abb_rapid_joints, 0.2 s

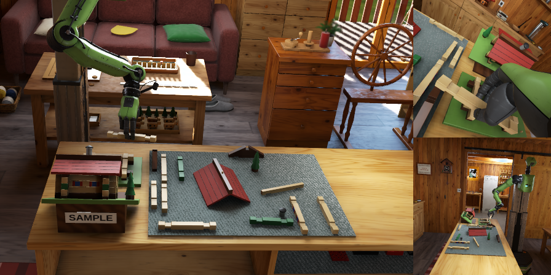R joints -41 45 109 -84 127, 170 -481 117, 1 -6 -100, -19 -98 6, 13, tips 15 32 124, 24 61 125, 6 61 125, -10 43 56. Torso joints 910. Base. Camera 237 -2123 1036, 11 87 -49, 99 -8 8
MoveAbsJ [-40.9,44.8,109.1,-84.4,126.8], vmax, fine, tool0;
g_MoveTo 13.4;
Set_thumb [14.6,32.3,123.9];
Set_index [23.6,60.9,125.0];
Set_middle [5.8,60.5,125.3];
Set_ring [-9.9,42.9,55.8];
Set_torso [910.2];
Set_base [0.0,0.0,0.0];

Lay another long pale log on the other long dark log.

MoveAbsJ [-40.3,44.5,108.9,-84.7,126.2], vmax, fine, tool0;
g_MoveTo 0.0;
Set_thumb [15.8,44.8,120.6];
Set_index [22.7,55.1,123.2];
Set_middle [6.1,54.1,122.6];
Set_ring [-9.9,42.9,55.7];
Set_base [-9.8,0.0,0.0];
